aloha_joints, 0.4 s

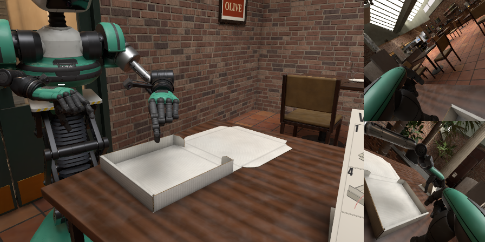R joints 30 50 -34 132 46 -45 11, 463 -46 955, 34 34 -88, 59 65 48, 49, tips 15 3 125, 15 91 126, 7 44 74, -10 40 66, -21 39 59. L joints 51 27 -35 86 43 -42 2, 689 86 954, 44 -26 -86, -75 42 -51, 49, tips 15 -3 125, 15 -90 125, 6 -43 74, -10 -40 66, -21 -39 60. Torso joints 237. Base. Camera 1228 -199 1182, -79 53 -30, 56 83 0
[0.890, 0.464, -0.604, 1.508, 0.758, -0.734, 0.031, 0.51, 0.015, -0.003, 0.125, 0.015, -0.090, 0.125, 0.006, -0.043, 0.074, -0.010, -0.040, 0.066, -0.021, -0.039, 0.060, 0.526, 0.871, -0.588, 2.298, 0.811, -0.792, 0.193, 0.51, 0.015, 0.003, 0.125, 0.015, 0.091, 0.126, 0.007, 0.044, 0.074, -0.010, 0.040, 0.066, -0.021, 0.039, 0.059, 0.237, 0.000, 0.000, 0.000]

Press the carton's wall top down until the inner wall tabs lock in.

done
